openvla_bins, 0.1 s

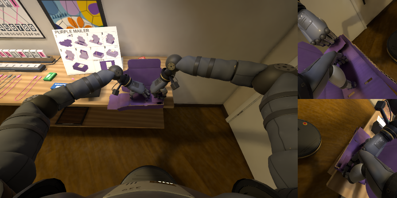R 69 -6 632, 31 56 77, -95 22 22, 0, tips 16 32 124, 19 41 115, 7 44 67, -10 41 59, -21 40 54. L -58 0 694, 1 56 83, -100 -6 6, 74, tips 15 -2 124, 21 -90 125, 4 -92 125, -12 -93 122, -28 -94 107. Base. Head 0 52. Camera 1363, 0 -62 -79

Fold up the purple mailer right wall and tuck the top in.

128 128 128 128 128 128 0 128 128 128 128 128 128 128 128 128 128 128 129 128 128 129 128 124 123 128 128 128 213 128 130 128 128 126 128 128 126 128 128 126 128 128 126 127 128 128 128 128 128
